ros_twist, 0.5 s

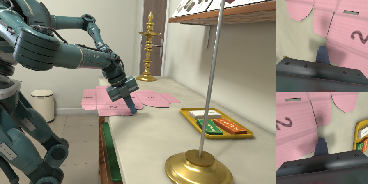R 493 -247 816, 47 1 -88, 88 2 47, 0. L 491 166 815, 48 3 -88, -88 -2 -48, 0. Base. Camera 338 -1023 1096, 21 94 -25, 98 -20 6

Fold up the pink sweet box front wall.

right_twist: {linear: {x: 0.005, y: -0.004, z: 0.006}, angular: {x: 0.00, y: 0.00, z: 0.00}}
right_gripper: {position: 0.000}
left_twist: {linear: {x: 0.007, y: -0.003, z: 0.005}, angular: {x: -0.01, y: 0.00, z: 0.00}}
left_gripper: {position: 0.000}
cmd_vel: {linear: {x: 0.000, y: 0.000}, angular: {z: 0.000}}
